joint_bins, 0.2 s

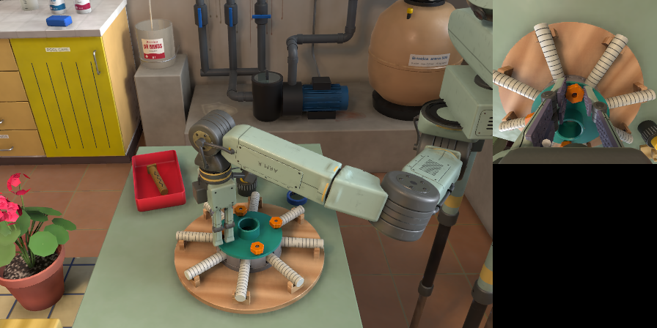R joints -66 103 80 90 76 100 128, 732 178 89, 0 0 -100, 44 -90 0, 26. Torso joints 608. Base. Camera 626 929 775, 5 -83 -56, -100 -4 -2

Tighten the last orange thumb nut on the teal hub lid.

129 123 123 129 133 133 215 48 128 128 128 128
